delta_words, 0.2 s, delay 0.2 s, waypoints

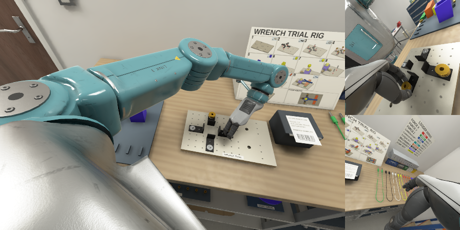R 548 173 21, 0 100 1, 76 0 64, 96, tips 15 -12 123, 21 106 124, 4 106 125. L 215 477 327, -3 100 -4, 65 5 76, 19, tips 17 -28 124, 24 -63 125, 6 -62 124. Base. Head 50 50. Camera 517, 0 76 65, 100 0 0

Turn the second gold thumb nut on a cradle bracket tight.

R left 1 tipaway 0t500500500m500500500 L left 1 up 3 near 2 ccw 4 open 5t500503501i500497500m500497500 B500500500 E499500
